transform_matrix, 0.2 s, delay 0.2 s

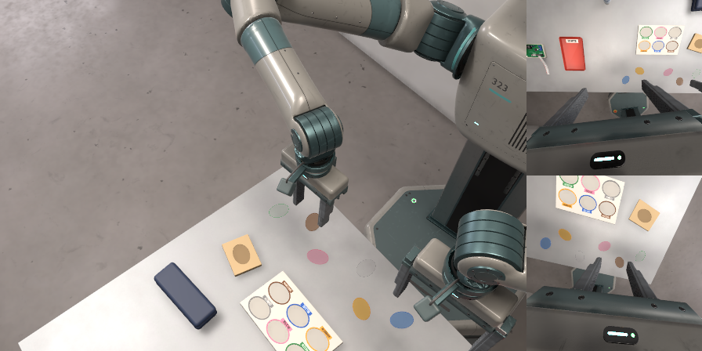R 535 -202 161, 0 -1 -100, -5 -100 1, 60. L 601 114 279, 0 0 -100, 0 -100 0, 128. Camera 953 122 1100, -37 -40 -84, -69 72 -5
right matrix: 0.999 -0.054 0.001 0.535 -0.054 -0.999 -0.008 -0.202 0.002 0.008 -1.000 0.161; gripper: 0.060
left matrix: 1.000 0.001 -0.001 0.601 0.001 -1.000 0.002 0.114 -0.001 -0.002 -1.000 0.279; gripper: 0.128

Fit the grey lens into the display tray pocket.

right matrix: 0.997 -0.082 0.002 0.506 -0.082 -0.997 0.001 -0.101 0.001 -0.002 -1.000 0.098; gripper: 0.049
left matrix: 1.000 0.001 0.000 0.601 0.001 -1.000 0.001 0.114 0.000 -0.001 -1.000 0.279
